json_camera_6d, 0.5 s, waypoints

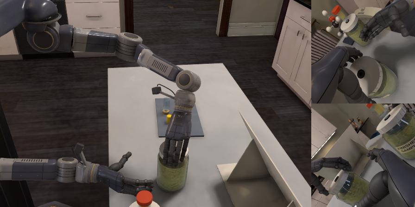R -49 208 966, 86 -24 45, 51 50 -71, 96, tips 15 -26 115, 21 120 115, 4 121 116, -13 120 113, -28 114 95. L 57 156 1008, -2 82 57, 29 -54 79, 96, tips 11 19 118, 22 -108 123, 4 -109 123, -12 -108 120, -28 -97 106. Base. Camera 856, 2 -82 -57
{"right": {"position": [-0.049, 0.208, 0.966], "rotation": [0.052, -0.835, -0.548, 0.506, 0.495, -0.706], "gripper": 0.096, "thumb": [0.015, -0.026, 0.115], "index": [0.021, 0.120, 0.115], "middle": [0.004, 0.121, 0.116], "ring": [-0.013, 0.120, 0.113], "little": [-0.028, 0.114, 0.095]}, "left": {"position": [0.057, 0.156, 1.008], "rotation": [-0.957, -0.178, 0.229, 0.290, -0.536, 0.793], "gripper": 0.096, "thumb": [0.011, 0.019, 0.118], "index": [0.022, -0.108, 0.123], "middle": [0.004, -0.109, 0.123], "ring": [-0.012, -0.108, 0.120], "little": [-0.028, -0.097, 0.106]}, "base": [0.000, 0.000, 0.000]}

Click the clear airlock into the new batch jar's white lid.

{"right": {"position": [-0.049, 0.209, 0.965], "rotation": [0.054, -0.835, -0.548, 0.506, 0.496, -0.706], "gripper": 0.096, "thumb": [0.015, -0.026, 0.114], "index": [0.021, 0.120, 0.115], "middle": [0.004, 0.121, 0.116], "ring": [-0.013, 0.120, 0.113], "little": [-0.028, 0.117, 0.092]}, "left": {"position": [0.058, 0.117, 0.980], "rotation": [-0.957, -0.179, 0.229, 0.290, -0.536, 0.793], "gripper": 0.096, "thumb": [0.014, 0.018, 0.120], "index": [0.022, -0.112, 0.121], "middle": [0.004, -0.113, 0.122], "ring": [-0.012, -0.113, 0.118], "little": [-0.029, -0.110, 0.099]}, "base": [0.000, 0.000, 0.000]}
